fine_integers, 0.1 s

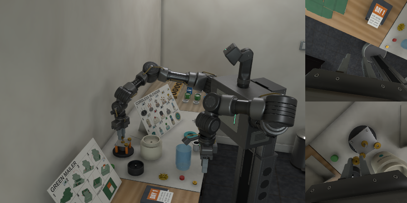R 627 -332 145, -1 1 -100, -85 -52 0, 20. L 441 311 326, 0 0 -100, -44 -90 0, 35. Base. Camera 1005 1190 1092, -32 -85 -42, -93 36 0
62658,-33192,14484,-27383,15351,138,2027,44133,31052,32634,-30577,7057,-4,3526,0,0,0

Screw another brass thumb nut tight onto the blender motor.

65165,-36263,12765,-27289,15455,13,0,44126,31099,32620,-30582,7058,4,3526,-3,0,5
